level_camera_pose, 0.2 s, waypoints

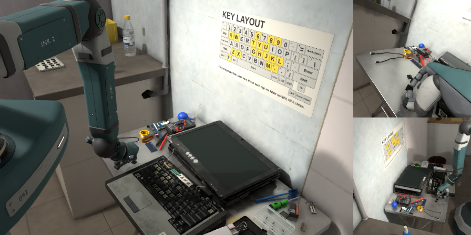R -186 676 810, -23 95 22, 64 -2 77, 6, tips 18 30 106, 18 58 108, 7 44 69. Base. Camera 695, 0 51 86, 100 0 0
R453669452477595522564498577006t500500500i500500500m500500500 B500500500

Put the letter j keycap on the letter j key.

R453668452478595522564498577004t500500499i501498499m500500501
